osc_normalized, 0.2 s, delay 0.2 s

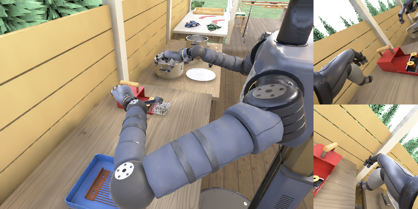R 563 -311 170, 53 2 -85, 85 2 53, 57, tips 15 10 124, 24 82 125, 6 83 126, -10 40 66, -22 39 60. L 595 36 151, 51 -40 -76, -60 47 -64, 47, tips 15 -15 124, 21 -78 126, 4 -78 126, -13 -79 122, -28 -81 110. Base. Camera 157 630 628, 35 -74 -57, -91 -42 0

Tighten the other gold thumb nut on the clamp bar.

[-0.011, 0.005, 0.006, 0.000, 0.000, 0.000, -0.20, 0.000, 0.000, 0.000, 0.000, 0.000, 0.000, 0.000, 0.000, 0.000, 0.000, 0.000, 0.000, 0.000, 0.000, 0.000, 0.000, 0.000, 0.000, 0.000, 0.000, 0.000, 0.02, 0.000, 0.000, 0.000, 0.000, 0.000, 0.000, 0.000, 0.000, 0.000, 0.000, 0.000, 0.000, 0.000, 0.000, 0.000, 0.000, 0.000, 0.000]
